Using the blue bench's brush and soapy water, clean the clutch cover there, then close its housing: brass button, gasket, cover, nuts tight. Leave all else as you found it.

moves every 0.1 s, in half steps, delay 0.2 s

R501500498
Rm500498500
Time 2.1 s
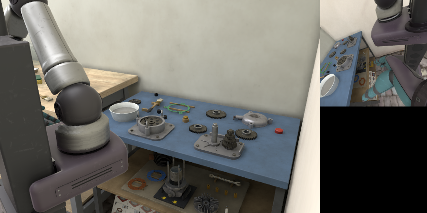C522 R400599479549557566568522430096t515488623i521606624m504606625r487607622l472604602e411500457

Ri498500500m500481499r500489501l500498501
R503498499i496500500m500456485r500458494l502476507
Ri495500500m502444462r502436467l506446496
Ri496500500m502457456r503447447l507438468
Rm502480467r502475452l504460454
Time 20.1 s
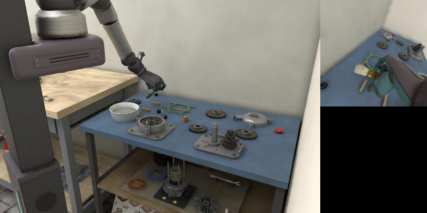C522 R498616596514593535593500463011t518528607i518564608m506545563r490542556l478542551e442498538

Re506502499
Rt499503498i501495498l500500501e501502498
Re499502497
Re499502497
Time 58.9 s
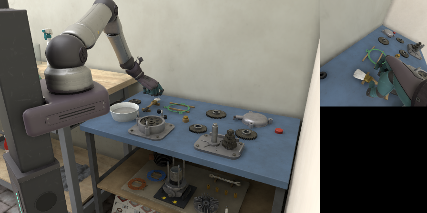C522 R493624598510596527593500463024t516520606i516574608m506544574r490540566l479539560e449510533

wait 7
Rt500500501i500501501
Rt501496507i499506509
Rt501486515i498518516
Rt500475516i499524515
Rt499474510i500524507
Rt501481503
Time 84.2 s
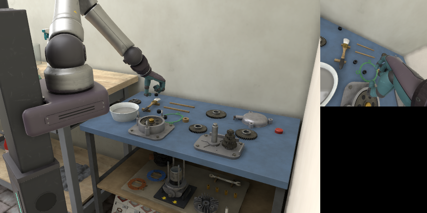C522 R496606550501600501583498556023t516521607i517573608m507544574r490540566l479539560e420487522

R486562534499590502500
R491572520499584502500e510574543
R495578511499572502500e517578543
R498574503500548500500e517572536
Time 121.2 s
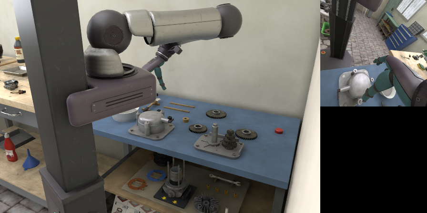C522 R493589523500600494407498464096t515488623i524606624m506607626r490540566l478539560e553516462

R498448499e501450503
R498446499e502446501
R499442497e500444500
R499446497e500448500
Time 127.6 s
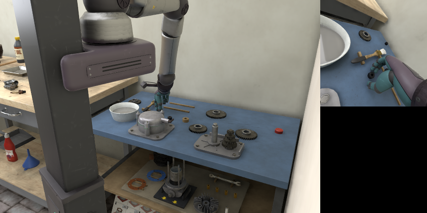C522 R501635573500600500481500598034t515522624i523571625m506571626r490540566l478539560e516505505

hold
Re492498504
Re479496513
Re468492519
Re462488520
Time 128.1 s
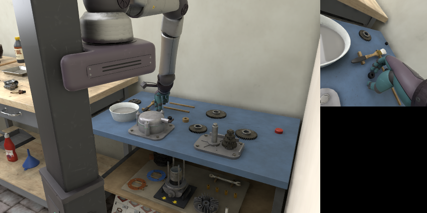C522 R501635573500600500481500598034t515522624i523571625m506571626r490540566l478539560e516505506

Re467490516
hold
hold
hold
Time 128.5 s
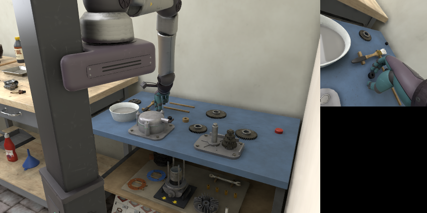C522 R500635573500600500481500598034t515522624i523571625m506571626r490540566l478539560e510503509

hold
Rt500510500i500491500m500490500
Rt500512500i500489500m500488500
Rt500508500i500491500m500492500
Rt501509498i500496499m500496498r500500499l501500499
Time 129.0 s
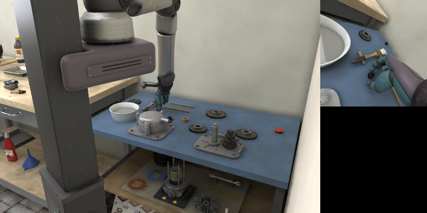C522 R501635573500600500481500598026t515526625i524568625m506567626r490540566l478539560e509503509

Rt502521492i499492497m500492495r500500497l501500497
Rt504531487i498487495m499487493
R499492497t503529487i497485494m499486493r500500497
R499478497t504528487i497484494m499485493r500500497l501501497
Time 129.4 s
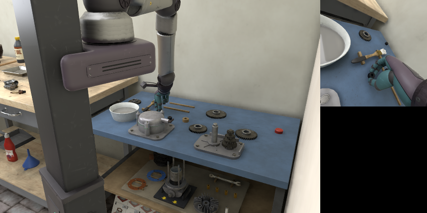C522 R501635573500600500481500598014t515534624i524563625m506562625r490540565l479539558e509503509

R499460497500496500500r500500497
R498442496500486500500t504527488r500500497
R499430497502474501500t504526488m500486494r500500497l500500498e562456465
R502438494502468501500t503525489m500487494l500500498e552464470
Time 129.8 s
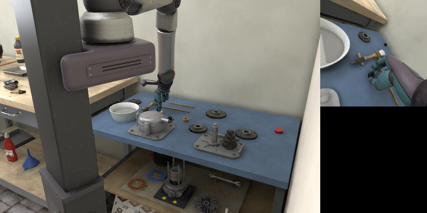C522 R501631573500600500480500598013t515535623i524564625m506561625r490540561l479540555e509500509

R502452494500464500500t503524489i498485494r500501497l500500498e515466488
R500466490500462500500t503523491i498486495m500488495l500501498e479470510
R499470487498462499500e459470521
R498466484500454500500t503523491m499489495r499501499e458470520
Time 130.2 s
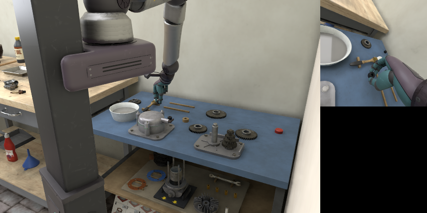C522 R501622573500600501465499594013t515534623i524563625m506561625r490540559l479540553e517493505

R500456476500438500500i497487496l500501499e463470516
R501450462499422502500t503522491i497488496r500501499e468472512
R503452449497414501500e473480511
R504462440498412499500e483490508
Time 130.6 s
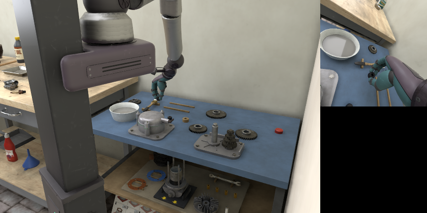C522 R501615570500600501436499577013t514534623i524563625m506561625r490541557l478541551e511488508

R503472435498410499500t504524490i498486495r500502499e488500507
R504482430500410500500
R504490430499410502500
R503496427499410502500
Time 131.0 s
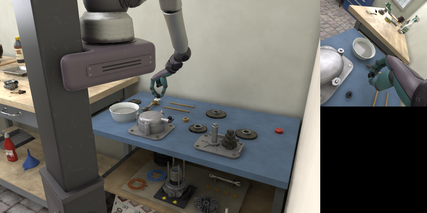C522 R501609561501600500406501535013t515534623i524563625m505561625r490543556l478542551e508484509

R502498429500410500500e461514519
R501500431500412500500e437512525
R500504435500418500500e426514527
R500510442499430502500e430522525
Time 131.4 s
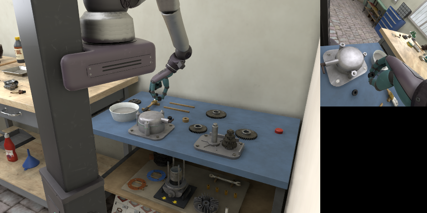C522 R502608549500600500401501483013t515534623i524563625m505561625r490543556l478542551e505486511

R501518452499446502500e447524517
R502520465500464500500e459524514
R502520479e474524509
R500514490500492500500e479518505
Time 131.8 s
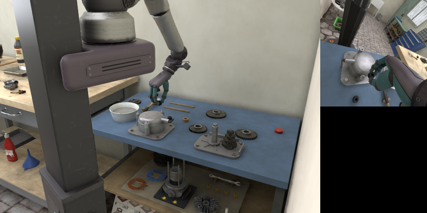C522 R502610540500600500416500446013t515534623i524563625m505561625r490543556l478542551e494488515

Rt503524490i497485494e491514503
hold
hold
hold
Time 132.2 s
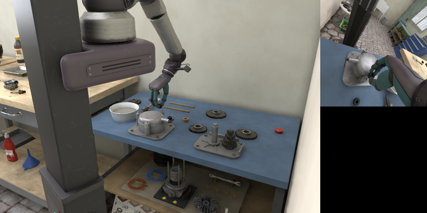C522 R502613538500600500419500441013t514534623i523563625m505561625r490543556l478542551e490491516

Rt504526489i498484494m500488494
hold
hold
hold
hold
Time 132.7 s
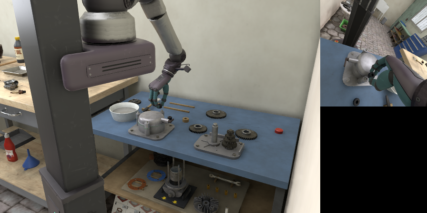C522 R502613538500600500419500441013t514534623i523563625m505561624r490543556l478542551e490491516

R508506498498500499500
R516512498
R517516500
R514514500498500499500
R507512500
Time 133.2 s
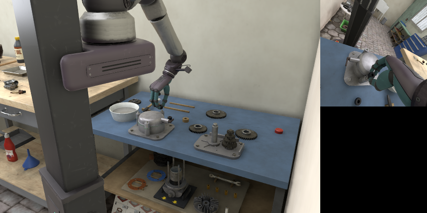C522 R504614538500600499419500441013t514534623i523563625m505561624r490543556l478542551e490493516

R502510497498502499500
R501506498500516500500
R502504497500534500500
R502502494500562500500
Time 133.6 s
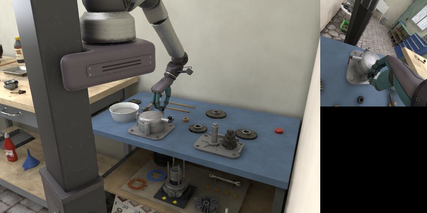C522 R505616539501600498419499442013t514534623i523563625m505561624r490543556l478542551e491496516

R502498494500586500500
R502498494502608501500
R502498494502622501500
R502498494500630500500e567444468
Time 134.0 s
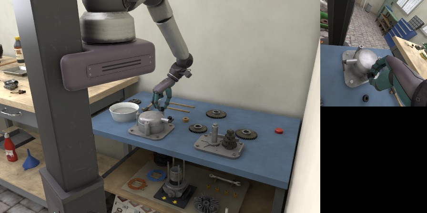C522 R505617539500600498403499475013t514534623i523563625m505561624r490543556l478542551e496494515

R502498494500632500500
R501498496500630500500
R502498497501626498500e581458448
R501498496501612498500e592474439
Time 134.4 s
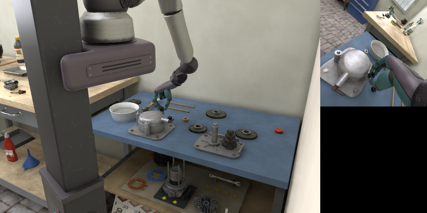C522 R505617538498600499413499549013t514534623i523563625m505561624r490543556l478542551e507485510

R501498496500598500500t503526489m500489496e576486448
R499498494499586502500
R498498496499584502500
R498498496500588500500
